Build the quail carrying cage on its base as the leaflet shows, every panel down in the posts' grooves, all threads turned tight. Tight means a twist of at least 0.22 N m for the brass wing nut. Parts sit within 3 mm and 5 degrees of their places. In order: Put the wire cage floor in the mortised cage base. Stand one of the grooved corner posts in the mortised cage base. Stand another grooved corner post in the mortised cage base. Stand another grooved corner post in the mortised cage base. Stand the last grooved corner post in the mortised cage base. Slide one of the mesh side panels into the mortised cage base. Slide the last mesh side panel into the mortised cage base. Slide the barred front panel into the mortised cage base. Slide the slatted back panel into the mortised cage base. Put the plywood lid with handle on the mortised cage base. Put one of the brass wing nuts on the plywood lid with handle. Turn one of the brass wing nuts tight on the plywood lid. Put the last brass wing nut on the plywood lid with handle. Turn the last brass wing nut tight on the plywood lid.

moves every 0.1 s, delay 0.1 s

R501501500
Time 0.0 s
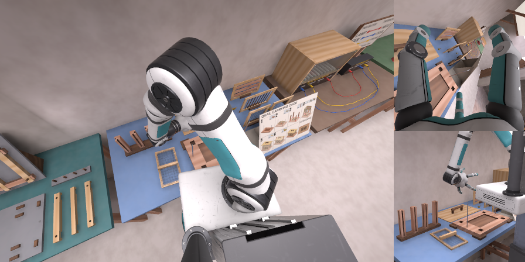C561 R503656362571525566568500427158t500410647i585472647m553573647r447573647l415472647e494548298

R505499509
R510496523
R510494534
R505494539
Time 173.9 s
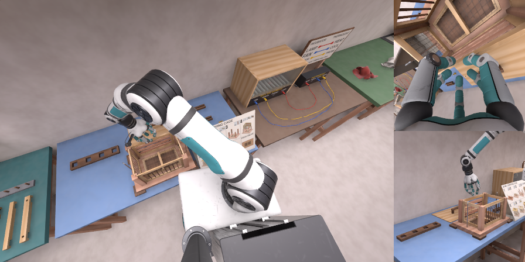C561 R432696350533594504468507594035t500474647i525492647m515520646r485521646l475492647e476570308

R495501541507500508500
R491505544508500508500
R487511540506500508500
R485517535503499507500
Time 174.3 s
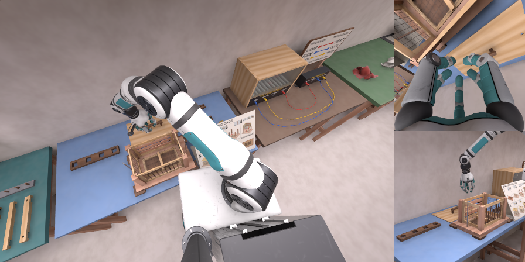C561 R428697370522597514468493594035t500474647i524492647m515520646r485521646l475492647e478572313

R487525531498497505500
R490532530493496504500
R493536530492496504500
R495537529492497505500
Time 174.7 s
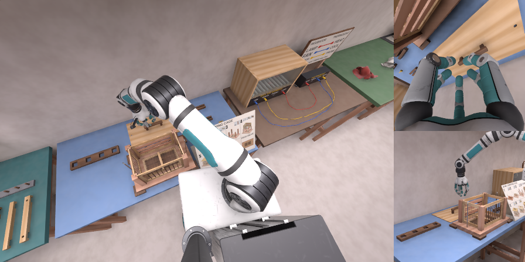C561 R422706383515598510465495594035t500474647i524492647m515520646r485521646l475492647e476586323

R497536526493497507500
R499532524496497509500
R500524518498498508500
R500516511499499506500
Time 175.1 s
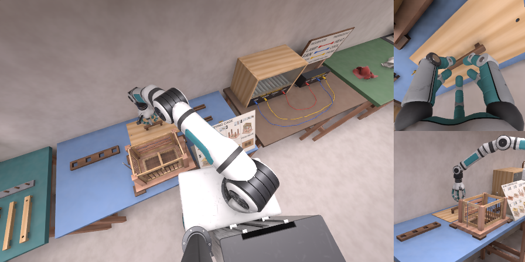C561 R420722395506600501461502592035t500474647i524492647m515520646r485521646l475492647e478607332

R500508505
R501503501
hold
hold
R501500499
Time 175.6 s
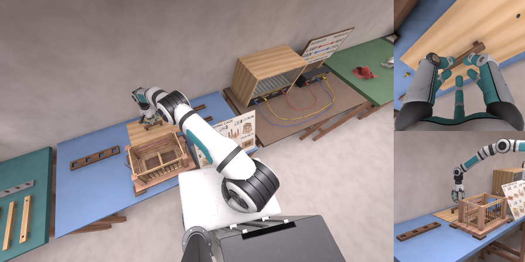C561 R420726398501600500460500592035t500474647i524492647m515520646r485521646l475492647e479612334

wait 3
R501513498500500501500t500499500i501500500m500501500r499501500l499499500
R500526498t500495500i504499500m503504500r497504500l496498500
R500530498t500492500i508498500m505507500r495507500l493497500
R500525499t500490500i510497500m506509500r494509500l490497500
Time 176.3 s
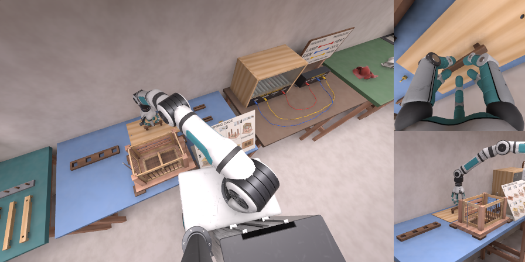C561 R420731398500600500460500592036t500474647i525492647m515521646r485521646l475492647e479617334

R501519499
R502514499
hold
R501502499
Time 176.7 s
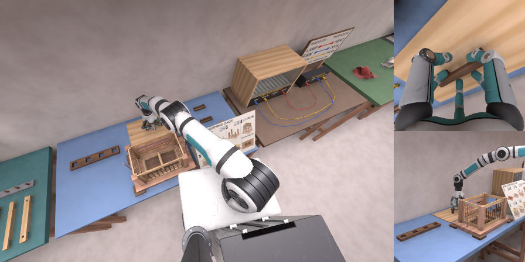C561 R420741397500600500460500592057t500464647i534489647m521529646r479530646l465489647e479626334

hold
hold
Rt500503500i497501500m499499500r501499500l502501500
Rt500506500i494502500m497496500r503496500l506502500
Rt500509500i491503500m495493500r505494500l509503500
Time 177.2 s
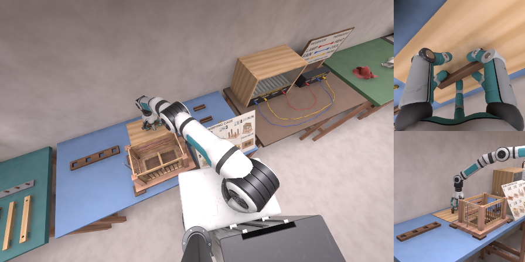C561 R419742397500600500460500592058t500463647i535489647m522530647r478530646l465489647e479626334

Rt500511499i489503499m494491500r506492500l511503499
Rt500511499i489504499m493490500r507491500l511503499
Rt500511500i488504500m501501500r501498501l512503500
Rt500511500i489504500r498502500l511504500
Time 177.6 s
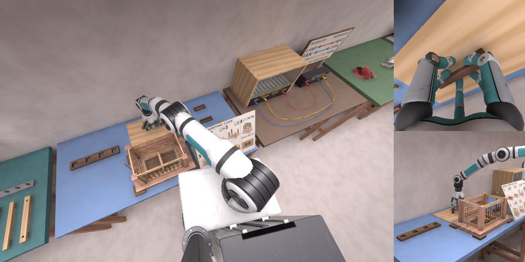C561 R419742397500600500460500592039t500476646i524492647m517523647r483524647l475492647e479626334

Rt500504500i496502499m497495498r501497498l505503499
R501500500t500502497i493503494m491487495r507489495l506503495
Rt500507493i485506488m484478488r514479489l514506488
Rt500515488i476510481m480471480r519472481l524510481
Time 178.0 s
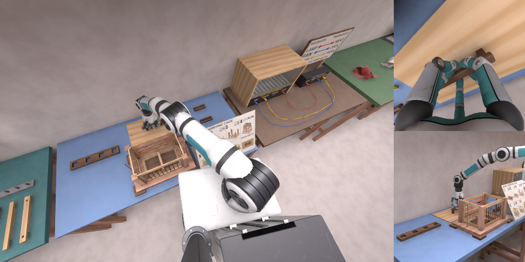C561 R419742397500600500460500592032t500484646i516493646m516523647r484523647l483493646e479626334

Rt500514490i478511482m483472479r517474480l522512482
Rt500506496i487510490m490481488r509482489l512511491
Rt500510494i481513485m488476483r511477484l518514486
Rm489476483
Rt500510493r510477484l518514485
Rm489475483
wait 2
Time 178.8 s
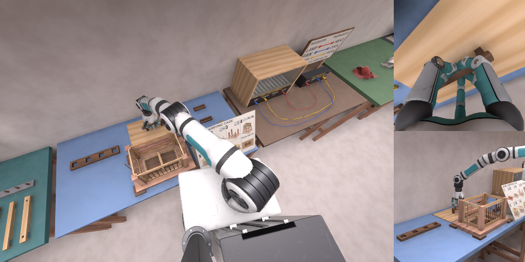C561 R420742397500600500460500592018t500489641i511490642m507518644r492518644l489490642e479626334

hold
Rm490475483
R501498499r509476485
hold
R500498499
Rr509476484
hold
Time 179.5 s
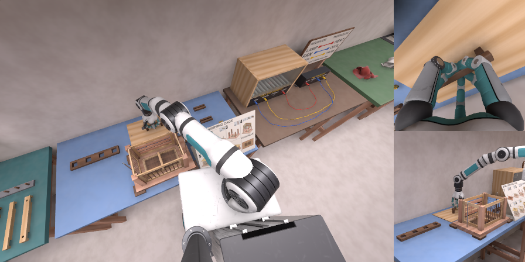C561 R419742397500600500460500592017t500489641i511490642m507518644r492518644l489490642e479626334

R501497499
R502489499m490474483r508476484
R501479500r508475484
R501464499m491474482l517515485
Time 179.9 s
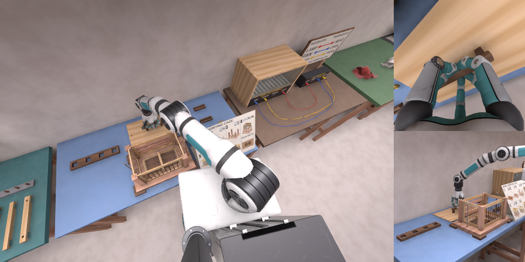C561 R420740397500600500460500592017t500489641i511490642m507518644r492518644l489490642e479624334

R501453498i482514485
R501448496
R502449494
R503449491
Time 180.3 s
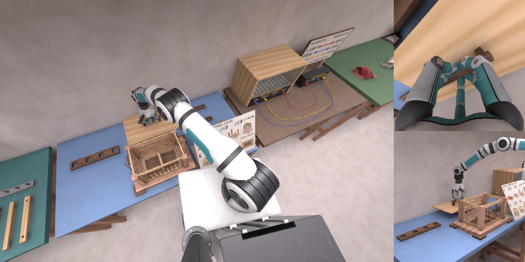C561 R419722396500600500460500592017t500489641i511490642m507518644r492518644l489490642e479606333

R503450488r508475484
R503451483
R504454478
R506460470m492473482
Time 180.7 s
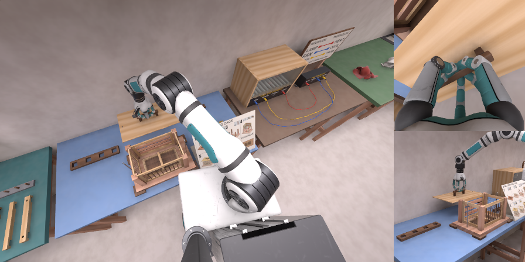C561 R420700391499600500460500592017t500489641i511490642m507518644r492518644l489490642e482586328

R507467463r507475484
R507474457
R508479454
R509483452
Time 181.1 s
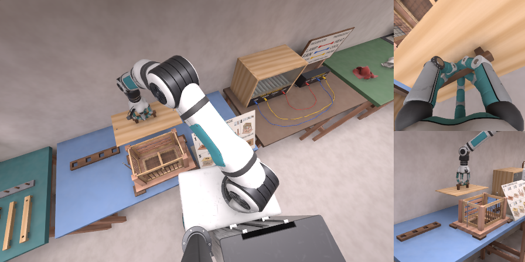C561 R422685376499600500460500592017t500489641i511490642m508518644r492518644l489490642e486567318

R511485452l517516485
R514489452
R518494452r507474484
R522499454
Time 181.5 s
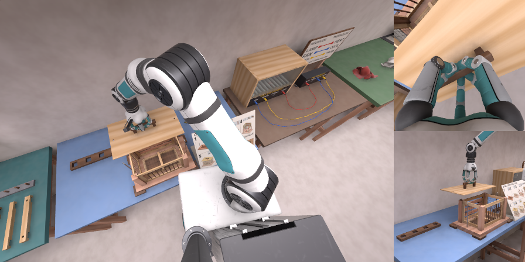C561 R427678355500600500460499592017t500489641i511490642m508518644r492518644l489490642e491554306

R525502456
R525504461m493473482r506474484
R523505466
R518504475
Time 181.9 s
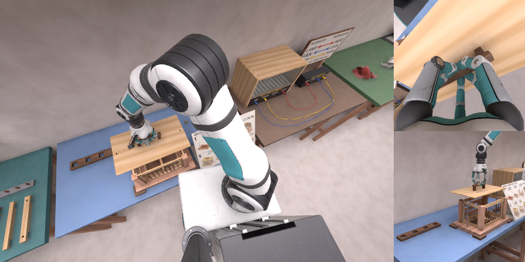C561 R436679335500600500460499592017t500489641i511490642m508518644r492518644l489490642e498545296

R512503484
R506502493
R503500498m493472482
hold
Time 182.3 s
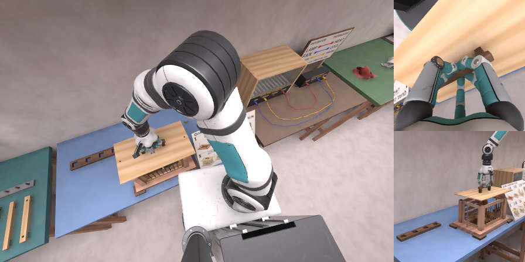C561 R442681328500600500460500592017t500489641i511490642m508518644r492518644l489490642e500543293

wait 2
R501500499
R501501499
R500508501501501500500r505473484
R498514502503501501500
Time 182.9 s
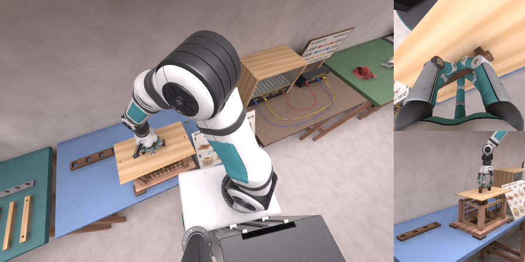C561 R442681327500600500460500592017t500489641i511490642m508517644r492518644l489490642e500543293

R498515501l517517485
R501512500m494472482
R502509500i482515486
R502507500
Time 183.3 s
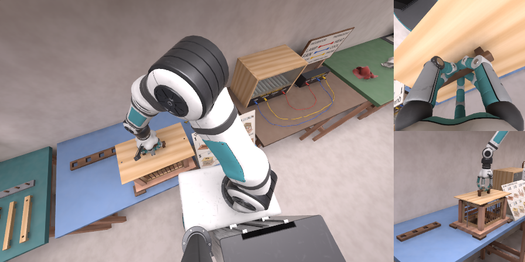C561 R441687328499600502461498592017t500489641i511490642m508517644r492517644l489490642e496545294

R501504500
Ri482515485
hold
hold
hold
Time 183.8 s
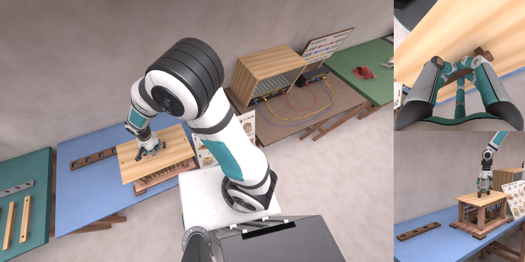C561 R441690328499600502461497592017t500489641i511490642m508517644r492517644l489490642e495546295

hold
R502500500
hold
Rm494471482r505473484
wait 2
R501504499m494471481
R501508499r504473483
R501508500
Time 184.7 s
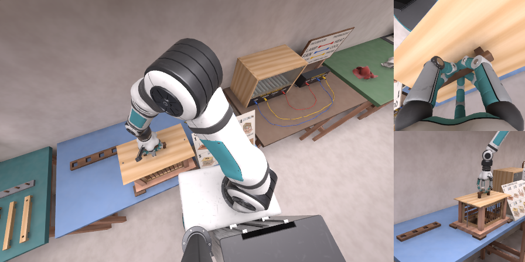C561 R441691328499600502461498592017t500489641i511490642m508517644r492517644l489490642e494547296

R501506500l517518485
Rr504473484
R502501500m495471481
hold
hold
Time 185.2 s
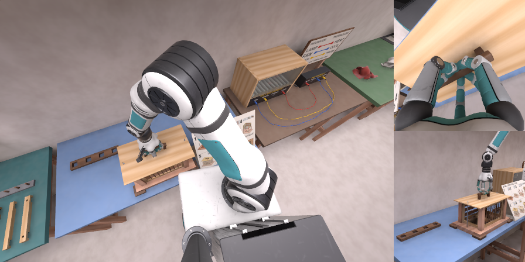C561 R441693328499600502461497592018t500488641i511489642m508517644r492517644l489489642e493548297

R501502500t500508495i485509489m492478486r506480488l514510489
Rt500503499i495504497m498492497r501493497l505505497
Rt500499500i501500500m501500500r499500500l500501500
Rm501500500r499501500l499500500
Rt500500499m501500500
Rt500500499i500501499m501500499l500501499
Rt500498500i502500500m502502500r498501500l498500500
Rt500491502i510500501m507505500r493505501l490500501
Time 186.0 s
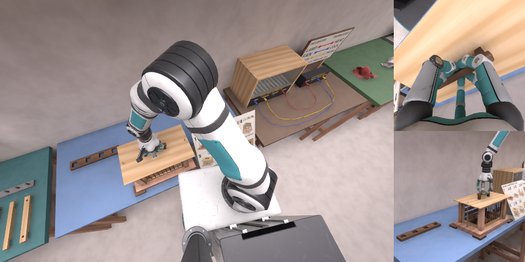C561 R441693328499600502461497592022t500486642i513488643m509520645r491520644l487488643e493548297

Rt500485504i518498503m512509502r488510502l482499503
R501500500t500482504i524497503m512510502r487512502l477497503
Rt500486503i519500503m507507502r492508502l477498503
Ri508502502r497503501l483501502
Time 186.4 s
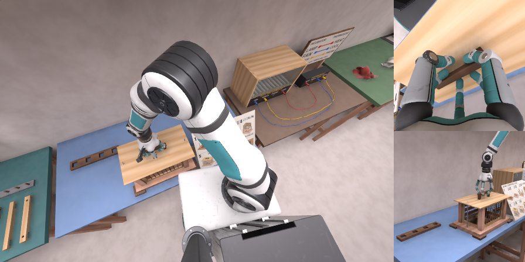C561 R441693328499600502461497592051t500470645i532486646m520528646r479529646l468486645e493548297

Rt500496501i500502501m501501500l497502501
Rl505502500
Ri498502499r500499500
Rt500499500l505501500
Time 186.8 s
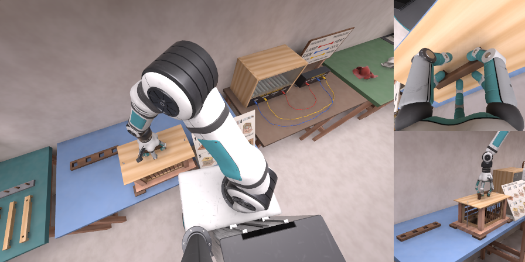C561 R441693328499600502461497592058t500464647i536488647m521530646r478531647l461487647e493548297

Ri499502499l503501500
hold
Rl501501500
R501499500t500502500i499501500m499499500r501498500l502501500
R501492500t500505500i496502500m498496500r503496500l505502500
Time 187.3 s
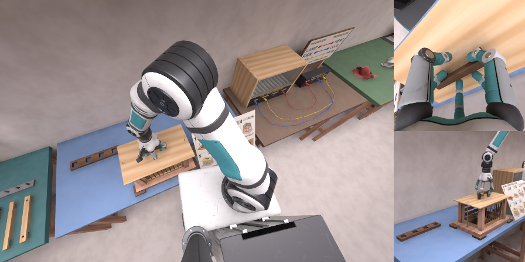C561 R441693328499600502461497592058t500463647i535489646m521530646r478530647l465488647e493548297

R502483500500502500500t500505500i496501500r503496500
R504474503500509501500t500505500i496501500m498496500r503496500l505502500
R507470508501516502500t500504500i496502500m497496500r503496500l504502500
R513473518501520503500t500501500i498501500m499499500r501499500l501500500
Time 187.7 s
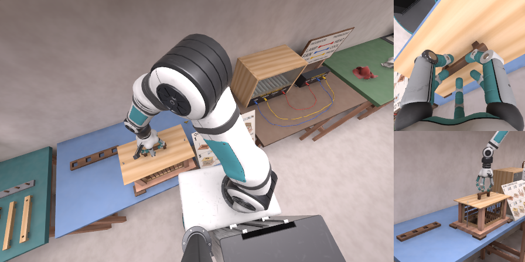C561 R442684329498600503470497595048t500469647i531489646m519526646r481526647l470490647e498545294

R519479527501522503500t500505498i494502498m496495498r504494497l507502497
R525488535502525504500t500501500i499500500m499499500r501499500l501500500
R529496541503527505500t500502499i498501499m499498499r502498499l502501499
R530501543503528505500t500504499i494502498m496495498r504495498l506502498
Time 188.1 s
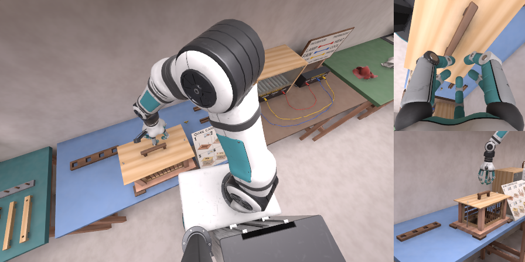C561 R449676340495600506501494600040t500472646i527491646m517523646r484522645l474491645e507540294

R530505542503528506500t500499501i500500501m500500501r499501501l499500501
R530508541504528506500t500498501
R531509540504528506500m502503502
R532509540503527506500
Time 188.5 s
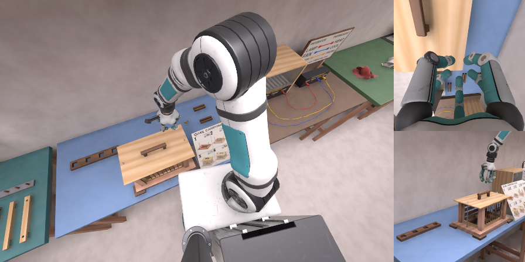C561 R463678362489598515548492587040t500472646i527491646m516522646r484522646l474491646e512540300

R533509540503527506500
R534511538503528505500
R536513536501528505500
R537515535500528505500
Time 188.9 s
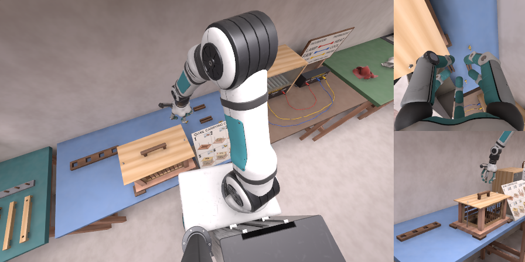C561 R478682379489597523581496559042t500471647i527491647m517523647r483523647l473491647e516542308

R538518533500528504500
R540521529499528504500
R540523526498528504500
R540526523496528504500
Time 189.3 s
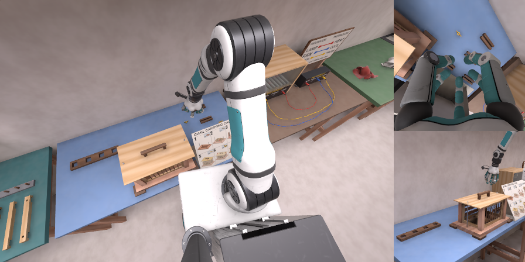C561 R493689392492597525597502524042t500471647i527491647m517523647r483523647l473491647e520548319

R541528520495528503500
R540529518495527502500
R539530516494527502500
R539532514494527502500
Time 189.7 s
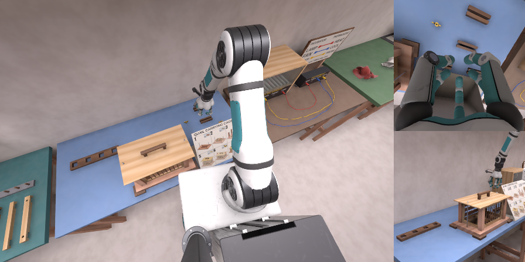C561 R513703402497598519597508476042t500471647i527491647m517523647r483523647l473491647e526557331

R538533512494527502500
R537533511494528502500
R537534511494528501500
R536537509494528501500
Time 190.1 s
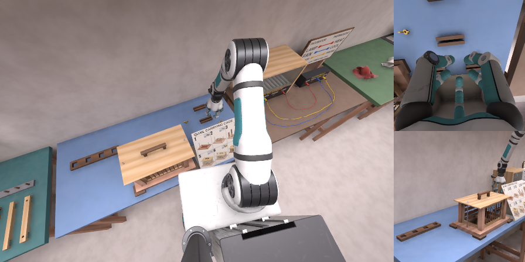C561 R530718408499600509577506437042t500471647i527491647m517523647r483523647l473491647e533570343

R533539508495527501500
R527536506496524501500
R520532504497520500500
R512523502499514500500
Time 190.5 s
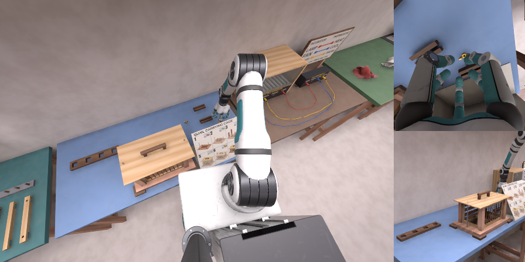C561 R543734411499600501546501411042t500471647i527491647m517523647r483523647l473491647e541586351

R504514500500508500500
R501506499500504499500
R501502500
R500501500
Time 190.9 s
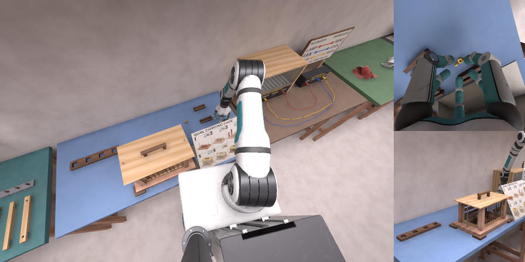C561 R545739411500600500536500407042t500471647i527491647m517523647r483523647l473491647e543593354

R500501499
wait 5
R500500499
hold
hold
R500510498500503501500t500502500i498501500m499498500r501498500l502501500
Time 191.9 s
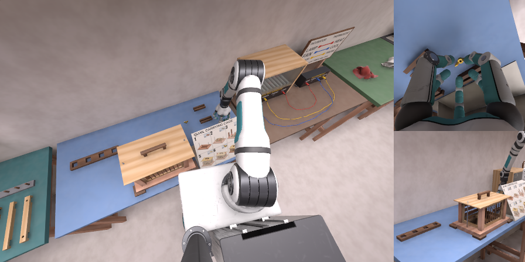C561 R545739412500600500536500407042t500471647i527491647m517523647r483523647l473491647e543593354

R501518498500505501500t500502499i498501499m498498499r502498499l503501499
R501519498500504500500t500508497i489504495m493491495r507491495l511504495
R500516499t500502500i498501500m499498500r502498500l502500500
R500513499t500504499i494502498m497495498r504495498l506502498
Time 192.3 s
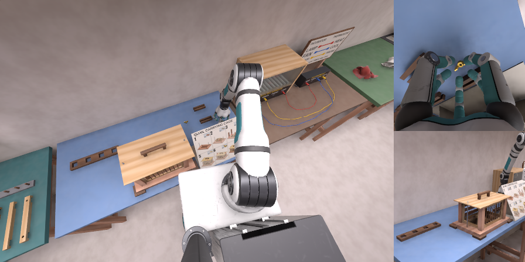C561 R545745411500600500531500405035t500474646i524492645m515521646r485521646l476492646e543598355

R501509499t500497501i504499502m503503502r498503502l496499502
R501505499t500499501i502499501m501502501
Ri503499502m502503502
Rl498499501
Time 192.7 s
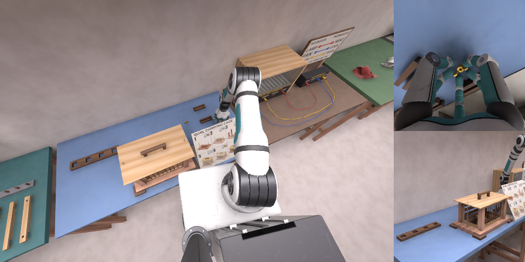C561 R545749411500600500531500405032t500475646i523493645m514519645r486519646l478493645e543602356

hold
Rt500501500i499500500m499499500r500499500l501500500
Rt500505500i495501500m497496500r502497500l504501500
hold
Rt500505500i495502500m497496500r502497500l504501500
Rt500505500i495502500m497496500r503497500l504501500
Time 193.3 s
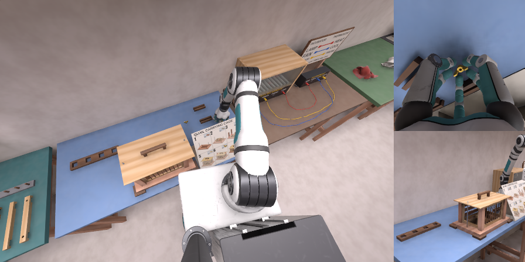C561 R545749411500600500531500405029t500478647i521493647m513518647r486518646l478493646e543602356

Rt500505500i495502500m497496500r502497500l504501500
Rt500505500i495502500m497496500r503497500l504502500
Rt500505500i494502499m497495499r502496500l504502500
Rt500505500i494502499m496495499r503496500l505502500
